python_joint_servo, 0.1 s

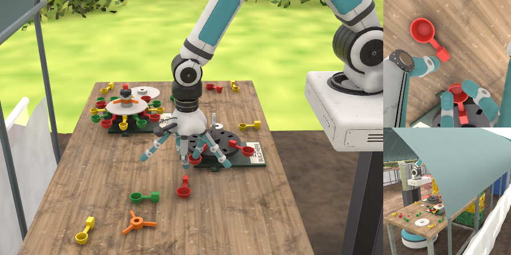R joints -7 29 121 -1 30 106, 499 52 79, 0 -1 -100, -15 -99 1, 43, tips 0 -30 146, 111 -36 131, 17 24 146, -17 24 147, -109 -35 132. Torso joints 725. Base. Camera 491 1126 722, 0 -89 -46, -100 1 -1
arm.servo_j([-0.119, 0.508, 2.111, -0.013, 0.524, 1.855])
arm.gripper.move(0.043)
arm.move_thumb(0.000, -0.030, 0.146)
arm.move_index(0.111, -0.036, 0.131)
arm.move_middle(0.017, 0.024, 0.146)
arm.move_ring(-0.017, 0.024, 0.147)
arm.move_little(-0.109, -0.035, 0.132)
torso.move(0.725)
base.move(0.000, 0.000, 0.000)

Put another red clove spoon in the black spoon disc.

arm.servo_j([-0.142, 0.578, 2.078, 0.005, 0.485, 1.807])
arm.move_index(0.113, -0.037, 0.129)
arm.move_little(-0.113, -0.036, 0.129)
